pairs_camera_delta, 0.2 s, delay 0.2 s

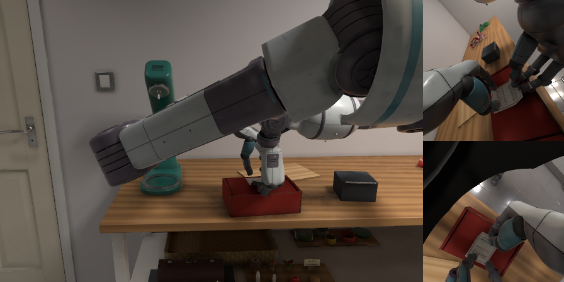R 173 131 1054, -9 44 89, 7 90 -44, 0, tips 21 47 152, 30 63 154, 5 64 154. L 156 98 1129, 1 94 33, -97 9 -21, 30, tips 21 -33 153, 30 -83 154, 6 -83 155. Base. Camera 506, -1 -97 -26

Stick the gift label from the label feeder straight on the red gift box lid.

R: position x=+0 y=+1 z=+0 rotation rx=-0.4 ry=+0.0 rz=-0.1 thumb thumb_x=+0 thumb_y=+12 thumb_z=-4 index index_x=-1 index_y=-7 index_z=-3 middle middle_x=+1 middle_y=-5 middle_z=-2 | L: position x=+3 y=+24 z=+0 rotation rx=+0.2 ry=+0.1 rz=-0.2 thumb thumb_x=+0 thumb_y=+0 thumb_z=+0 index index_x=+0 index_y=+0 index_z=+0 middle middle_x=+0 middle_y=+0 middle_z=+0 | base forward=+0 left=+0 turn_left=+0.0
